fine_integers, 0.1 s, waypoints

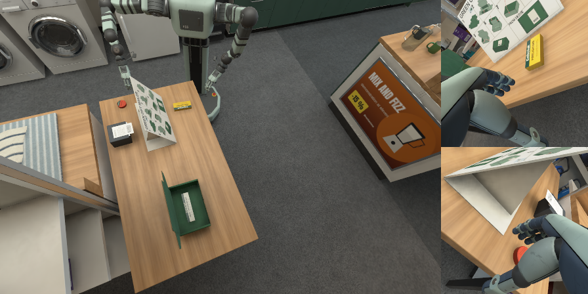R 414 -378 101, -1 0 -100, 94 33 -1, 78, tips 13 -6 104, 18 83 105, 3 85 105, -11 86 102. L 383 146 111, 7 -8 -99, -78 62 -10, 81, tips 13 9 104, 17 -88 104, 3 -88 105, -10 -89 103. Base. Camera 1336 150 1197, -42 7 -91, -4 99 9
41362,-37827,10060,-18149,-25529,167,7783,1252,-623,10405,1758,8334,10548,300,8505,10530,-1091,8574,10244,38333,14645,11137,-13567,28033,-1647,8060,1283,934,10359,1738,-8811,10439,295,-8815,10528,-1040,-8858,10256,0,0,0

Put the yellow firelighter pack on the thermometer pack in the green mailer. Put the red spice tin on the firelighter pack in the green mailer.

51561,-42408,10060,-18078,-25656,110,8060,1266,-1030,10289,1757,8870,10469,304,8931,10518,-1091,8974,10244,44742,4903,10137,-20278,23878,-786,8060,1315,974,10353,1733,-8874,10411,302,-8811,10519,-1033,-8899,10255,-2,70,2
